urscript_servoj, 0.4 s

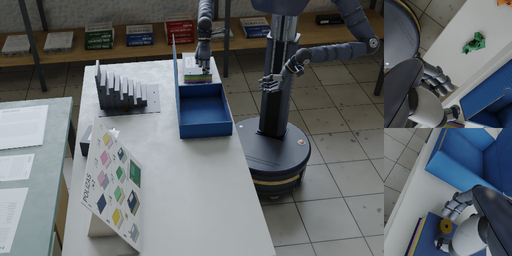R joints -42 38 3 130 28 -48 2, 289 -277 866, -2 -1 -100, 94 34 -2, 34, tips 15 22 125, 24 72 126, 6 72 125, -10 41 60, -21 39 54. L joints 8 42 -47 118 49 -52 157, 389 41 916, 33 -92 -21, 7 -20 98, 24, tips 15 -28 124, 21 -66 125, 4 -66 125, -12 -67 122, -28 -69 109. Torso joints 821. Base. Camera 2092 494 2046, -71 -34 -62, -42 91 -2
servoj([-0.7303, 0.6588, 0.0502, 2.2747, 0.4882, -0.8347, 0.0358]) # right
rq_move(163) # right
set_thumb([0.015, 0.022, 0.125]) # right
set_index([0.024, 0.072, 0.126]) # right
set_middle([0.006, 0.072, 0.125]) # right
set_ring([-0.010, 0.041, 0.060]) # right
set_little([-0.021, 0.039, 0.054]) # right
servoj([0.1444, 0.7322, -0.8138, 2.0665, 0.8480, -0.9109, 2.7432]) # left
rq_move(192) # left
set_thumb([0.015, -0.028, 0.124]) # left
set_index([0.021, -0.066, 0.125]) # left
set_middle([0.004, -0.066, 0.125]) # left
set_ring([-0.012, -0.067, 0.122]) # left
set_little([-0.028, -0.069, 0.109]) # left
set_torso([0.821])
set_base([0.000, 0.000, 0.0000])

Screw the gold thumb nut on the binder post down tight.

servoj([-0.4850, 1.0658, -0.1482, 2.0721, 1.3552, -0.8296, -0.9693]) # right
rq_move(185) # right
set_thumb([0.015, 0.027, 0.124]) # right
set_index([0.024, 0.067, 0.126]) # right
set_middle([0.006, 0.068, 0.125]) # right
set_ring([-0.010, 0.040, 0.066]) # right
set_little([-0.021, 0.039, 0.059]) # right
servoj([0.1435, 0.7328, -0.8140, 2.0644, 0.8488, -0.9079, 2.7407]) # left
rq_move(191) # left
set_thumb([0.015, -0.027, 0.124]) # left
set_torso([0.822])
set_base([0.000, 0.000, -0.0002])
